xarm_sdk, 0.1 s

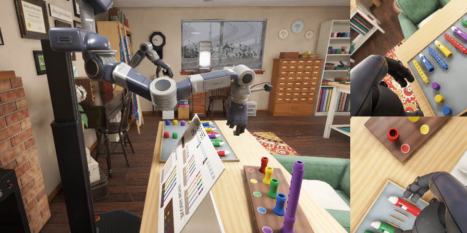R 624 -355 197, 24 73 -64, -21 -60 -77, 54, tips 15 12 124, 24 81 126, 6 81 125, -10 40 66, -21 39 60. L 444 248 327, 0 0 -100, -94 34 0, 48, tips 15 -15 124, 24 -79 126, 6 -78 125, -10 -40 66, -21 -39 60. Base. Camera 128 -1125 496, 26 92 -29, 96 -27 -1
right.set_servo_cartesian([624.5, -354.9, 196.7, -129.5, 0.8, -18.8])
right.set_gripper_position(474)
right.move_thumb(14.9, 12.3, 124.1)
right.move_index(24.1, 80.7, 125.7)
right.move_middle(6.0, 81.0, 125.1)
right.move_ring(-9.7, 39.6, 66.0)
right.move_little(-21.0, 38.8, 60.0)
left.set_servo_cartesian([443.9, 247.9, 326.9, -179.9, 0.1, -109.9])
left.set_gripper_position(429)
left.move_thumb(15.3, -14.9, 124.1)
left.move_index(24.1, -78.8, 125.8)
left.move_middle(6.4, -77.9, 125.4)
left.move_ring(-9.9, -40.2, 66.4)
left.move_little(-21.0, -38.8, 59.9)
base.move(0.0, 0.0, 0.0)

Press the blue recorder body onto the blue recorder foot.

right.set_servo_cartesian([623.8, -354.0, 196.2, -129.4, 0.8, -18.8])
right.set_gripper_position(477)
right.move_thumb(15.0, 12.3, 124.0)
right.move_index(24.1, 80.9, 125.7)
right.move_middle(6.0, 80.9, 125.5)
right.move_ring(-9.8, 39.7, 65.4)
right.move_little(-20.7, 38.7, 59.9)
left.set_servo_cartesian([454.7, 239.7, 311.4, -180.0, 0.8, -112.4])
left.set_gripper_position(294)
left.move_thumb(15.3, -24.4, 124.1)
left.move_index(24.0, -72.8, 125.8)
left.move_middle(6.4, -72.9, 125.4)
left.move_ring(-10.0, -40.0, 65.9)
left.move_little(-20.8, -38.7, 60.0)
